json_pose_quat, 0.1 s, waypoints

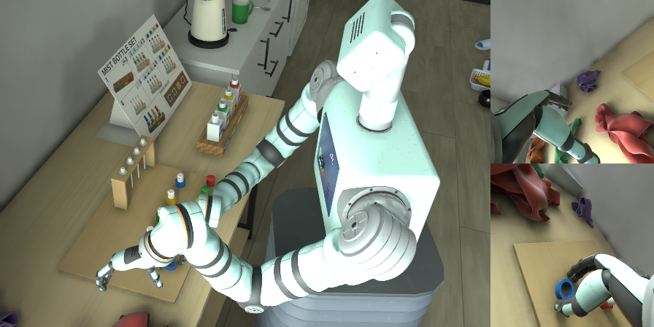R 412 -51 822, 0 0 -100, 99 12 0, 41, tips 12 13 104, 20 66 105, 5 66 105. L 455 215 1103, 0 0 -100, -100 0 0, 81, tips 13 10 103, 18 -89 104, 3 -89 105. Base. Camera 318 801 1926, -7 -75 -66, -100 2 7
{"right": {"position": [0.412, -0.051, 0.822], "rotation": [0.001, -0.663, -0.748, 0.001], "gripper": 0.041, "thumb": [0.012, 0.013, 0.104], "index": [0.020, 0.066, 0.105], "middle": [0.005, 0.066, 0.105]}, "left": {"position": [0.455, 0.215, 1.103], "rotation": [0.000, 0.707, -0.707, -0.001], "gripper": 0.081, "thumb": [0.013, 0.010, 0.103], "index": [0.018, -0.089, 0.104], "middle": [0.003, -0.089, 0.105]}, "base": [0.000, 0.000, 0.000]}

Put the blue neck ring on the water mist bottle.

{"right": {"position": [0.412, -0.052, 0.820], "gripper": 0.040}}
